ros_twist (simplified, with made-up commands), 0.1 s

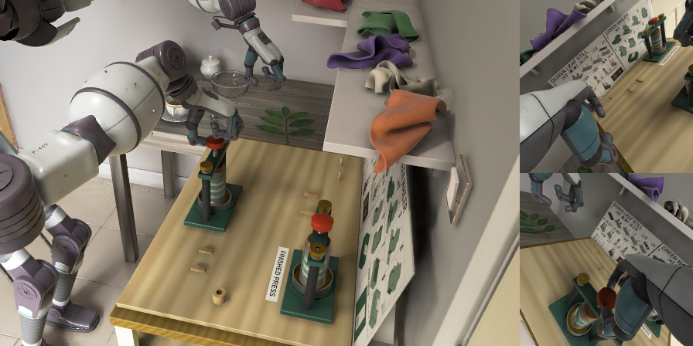R 624 28 216, -1 1 -100, 89 45 0, 23, tips 21 29 135, 27 89 136, 8 56 87. L 671 345 231, 1 0 -100, -95 32 -1, 21, tips 25 -29 133, 25 -87 135, 9 -55 92. Base. Camera 936 -907 841, -16 80 -58, 97 24 6

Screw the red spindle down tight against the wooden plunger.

right_twist: {linear: {x: 0.000, y: 0.000, z: 0.000}, angular: {x: 0.00, y: 0.00, z: 0.00}}
right_gripper: {position: 0.024}
right_thumb: {thumb_x: -0.011, thumb_y: -0.055, thumb_z: 0.013}
right_index: {index_x: -0.006, index_y: 0.056, index_z: 0.011}
right_middle: {middle_x: 0.000, middle_y: 0.000, middle_z: 0.000}
left_twist: {linear: {x: 0.000, y: 0.000, z: 0.000}, angular: {x: 0.00, y: 0.00, z: 0.00}}
left_gripper: {position: 0.021}
left_thumb: {thumb_x: 0.000, thumb_y: 0.000, thumb_z: 0.000}
left_index: {index_x: 0.000, index_y: 0.000, index_z: 0.000}
left_middle: {middle_x: 0.000, middle_y: 0.000, middle_z: 0.000}
cmd_vel: {linear: {x: 0.000, y: 0.000}, angular: {z: 0.00}}
